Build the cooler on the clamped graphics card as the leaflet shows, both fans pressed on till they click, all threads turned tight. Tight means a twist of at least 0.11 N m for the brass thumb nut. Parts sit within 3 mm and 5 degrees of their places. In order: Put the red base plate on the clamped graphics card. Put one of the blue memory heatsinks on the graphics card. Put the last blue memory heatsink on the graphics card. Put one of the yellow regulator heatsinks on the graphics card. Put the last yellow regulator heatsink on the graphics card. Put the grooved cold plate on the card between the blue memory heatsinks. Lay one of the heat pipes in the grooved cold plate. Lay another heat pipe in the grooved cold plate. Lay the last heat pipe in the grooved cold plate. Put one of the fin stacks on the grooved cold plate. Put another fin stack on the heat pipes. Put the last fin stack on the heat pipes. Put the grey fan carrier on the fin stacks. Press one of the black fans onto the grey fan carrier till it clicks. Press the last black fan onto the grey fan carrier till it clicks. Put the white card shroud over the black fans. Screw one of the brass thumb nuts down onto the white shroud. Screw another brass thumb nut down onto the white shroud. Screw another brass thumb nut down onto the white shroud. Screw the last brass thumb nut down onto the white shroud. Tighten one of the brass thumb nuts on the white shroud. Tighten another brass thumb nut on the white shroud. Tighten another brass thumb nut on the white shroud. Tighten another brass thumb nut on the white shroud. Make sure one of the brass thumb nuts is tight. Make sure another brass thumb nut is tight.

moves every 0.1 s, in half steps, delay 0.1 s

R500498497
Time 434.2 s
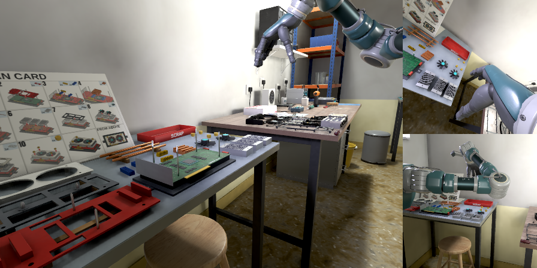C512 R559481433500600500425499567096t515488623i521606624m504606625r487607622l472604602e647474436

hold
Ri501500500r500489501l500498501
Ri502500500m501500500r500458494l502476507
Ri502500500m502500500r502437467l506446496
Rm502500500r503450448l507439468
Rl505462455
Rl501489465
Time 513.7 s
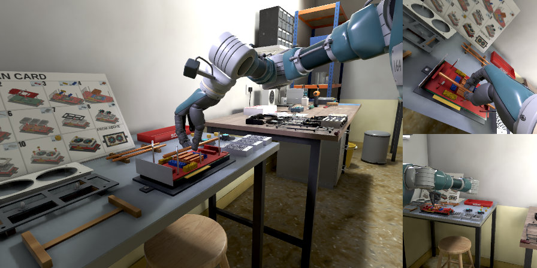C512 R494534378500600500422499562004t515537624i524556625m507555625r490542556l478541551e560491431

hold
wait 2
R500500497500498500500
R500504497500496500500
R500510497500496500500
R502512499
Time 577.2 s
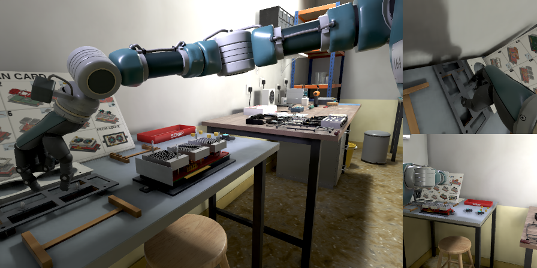C512 R430541343500600500400500502024t515519625i515574626m506543574r490540566l479539560e522481391

hold
hold
R503498500
hold
R501498502
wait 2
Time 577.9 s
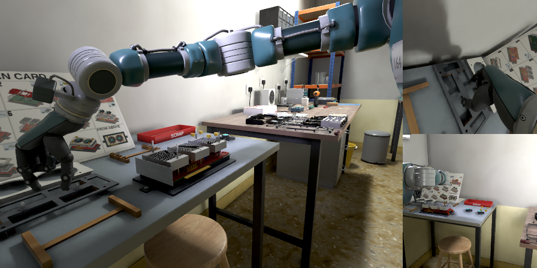C512 R430541343500600500400500502024t515519625i515574626m506543574r490540566l479539560e522481391

hold
R503512497500500503500
R503526497
R503532497
R502526499
R502514499
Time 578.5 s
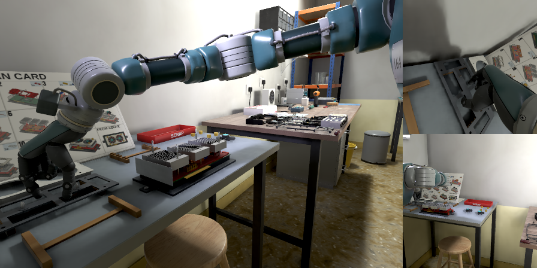C512 R430546343499600499400499502024t515519625i515574626m506543574r490540566l479539560e522484391

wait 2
Rt500504500i500497500
Rt500510500i500491500
Rt500507500i500492500
Rt500506499i501494499m500500499r500500499l500500499
Rt500509498i501491498m500500497r500500497l501500497
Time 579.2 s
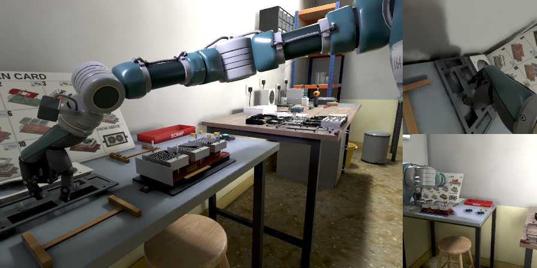C512 R430547343499600500400499502014t515526625i515567626m506543574r490540566l479539560e522485391

Rt500510497i501491497
R502496499t501510498i501491498m500500497r500500497l501501497
R502484499t501510498i501491498m500500497r500500497l501500497
R502466499m500500497r500500497l500500498
R506438500m500500497r500500497l500500498
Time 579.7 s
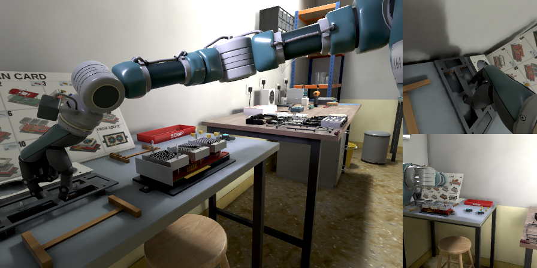C512 R430545343499600500400499502012t515528624i515566625m506544570r490540562l479539555e522483391

R512418505e503454521
R533412519500502500500m500500497r500501497l500501498e513444542
R553420533e527450561
R576442548m500500497l500501498
R588460555r499501498
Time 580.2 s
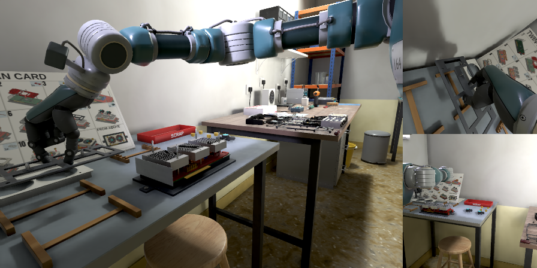C512 R437526348498600500400498503012t515528624i515566625m507544565r491541558l479540553e528472404

R597476559
R597484559500502497500m500501498r499501499l500501499
R597488559e574486576
R595488560
R597488559500502500500r500501499
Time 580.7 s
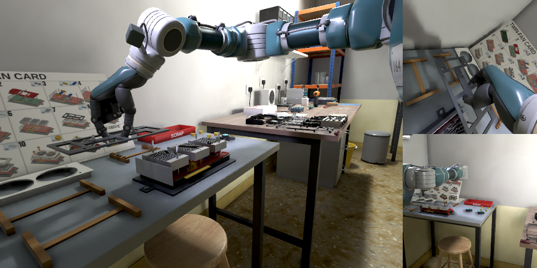C512 R461521363499600500400499504012t515528624i515566625m507545562r490542556l478542551e546469424

R597490559
R597490559
R593494557e603494551
R583508549e594498540
R570520540502502499500
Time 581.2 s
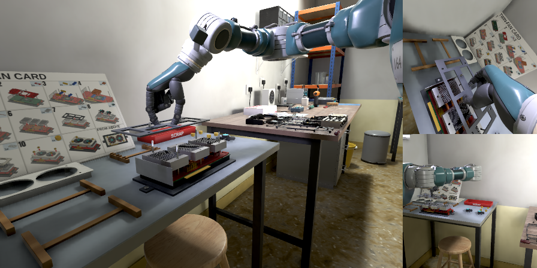C512 R484519378498600499400498505012t515528624i515566625m507545562r490543556l478542551e570468438

R544528526
R522530510
R506518500
hold
hold
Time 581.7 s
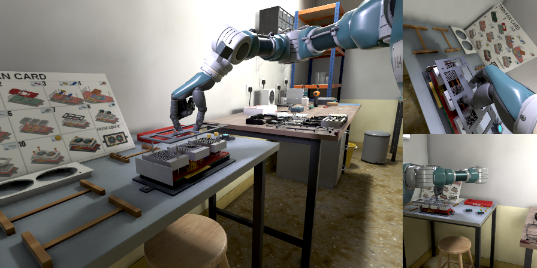C512 R492525383499600500400499506012t515528624i515566625m507545562r490543556l478542551e576471440

hold
R500502497
R500506497498498501500
R500510497
R502512499
R500512497
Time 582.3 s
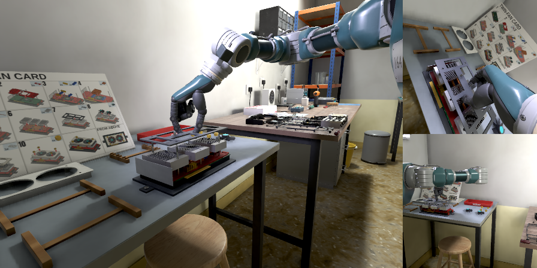C512 R492526383498600499400498505012t515528624i515566625m507545562r490543556l478542551e577472440

R500510497
R500510497
R500510497
R500512497
R500510497
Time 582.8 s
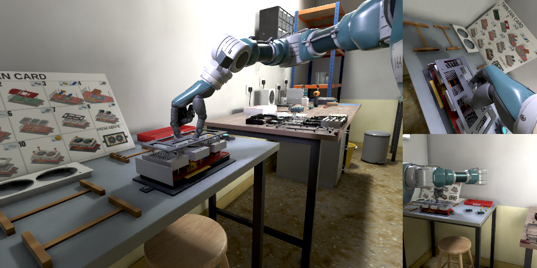C512 R492529383498600499400498505012t515528624i515566625m507545562r490543556l478542551e577474440

R503510497
R503510497
R500512497
R500512497
R500510497
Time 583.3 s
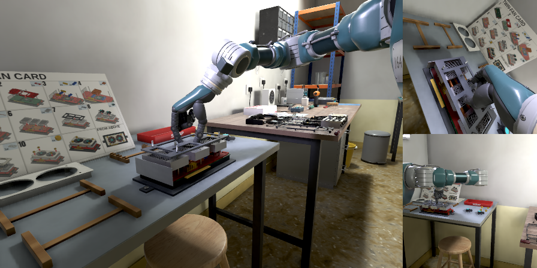C512 R492532383498600499400498505012t515528624i515566625m507545562r490543556l478542551e577475440

R502510499
R500498497
hold
hold
R502500499
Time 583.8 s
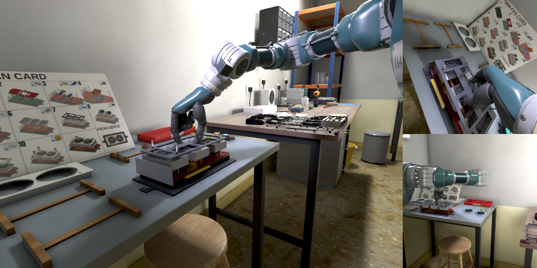C512 R492533383498600499400498505012t515528624i515566625m507545562r490543556l478542551e577476440

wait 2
Rt501507498i501492498
Rt500502499i500497499
Rt500499500i500501500
Rt500499500i500501500
Rt500498500i500502500
Rt500497500i500502500
Rt500495500i500505500m500500502r500499502l500499501
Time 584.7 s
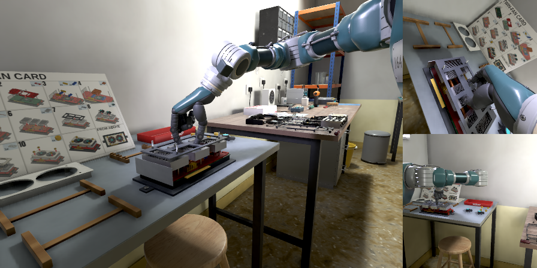C512 R492533383498600499400498505015t515526624i515569625m507545562r490543556l478542551e577476440

Rt500495500i500503500m500499506r500497503
Rt500496500m500498507r500499506l501498505
Rm500499507r500499504l501499503
R500498497t500500501m500500506l501499506
R500488497t500501500m500500502r500501504
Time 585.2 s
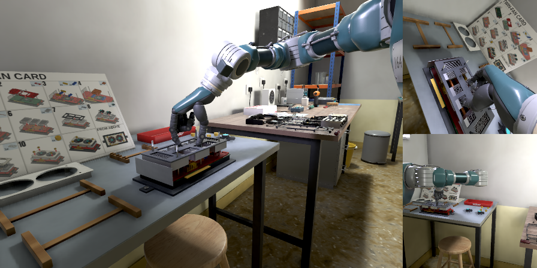C512 R492533383498600499400498505021t515521624i515572625m507543571r490540561l479540555e577476440

R500478497m500500502r500501504l500499504
R500472497m500501502l500500502
R502476496r500500502
Rr500499501
R502494499
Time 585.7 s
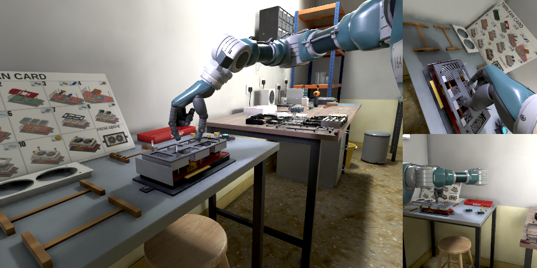C512 R492528383498600499400498505021t515522624i515572625m507544574r490541566l478539560e577473440

hold
hold
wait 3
R499500496
hold
hold
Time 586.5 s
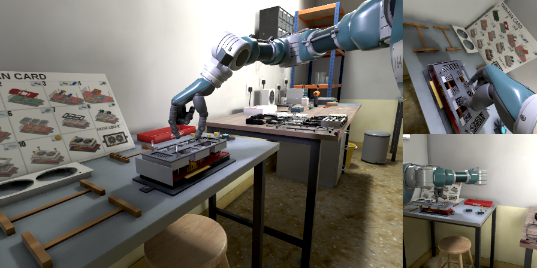C512 R492528383498600499400498505021t515522624i515572625m507544574r490540566l479539560e577473440

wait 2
Rt500496501i501505501m499500504
Rt500486502i502516502m499501520
Rt500474501i505524501m497528544
Rt500472498i506526497m499552544
Rt500480497i507517497m501556527
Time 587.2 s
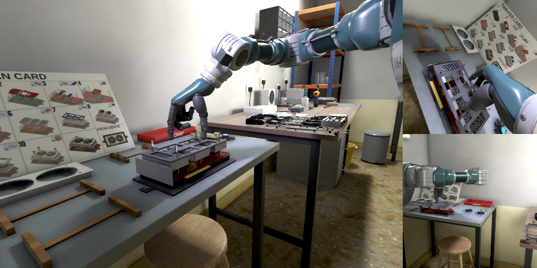C512 R492528383498600499400498505070t515498626i519598627m504568619r490540566l479539560e577473440

Rm503537506
Rm502516500
hold
R502498499t500502501i500497501m500496500
R502488506t500507502i500491501m500490500
